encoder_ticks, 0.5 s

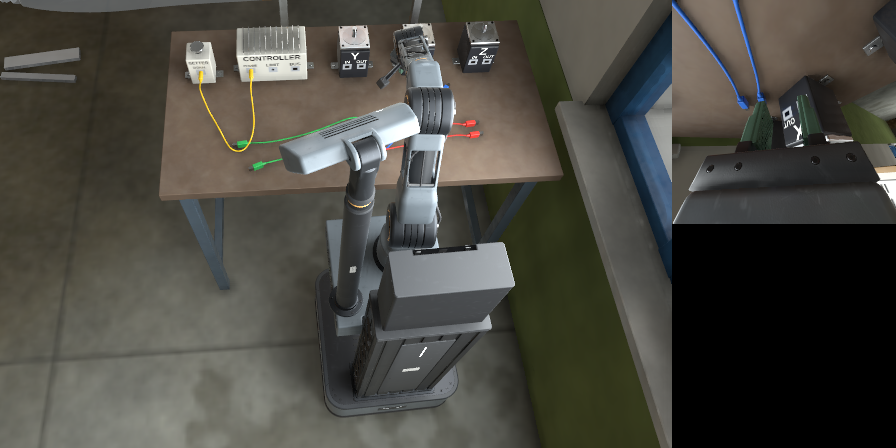R joints 6 15 102 -14 43 47, 552 -82 945, 33 -20 -92, 68 72 9, 34. Torso joints 386. Base. Camera -526 281 2163, 45 -7 -89, -11 -99 3
2115,2222,3211,1888,2534,2585,34,386,0,0,2048

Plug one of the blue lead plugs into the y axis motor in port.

2194,2316,3146,1824,2533,2594,34,386,0,0,2048
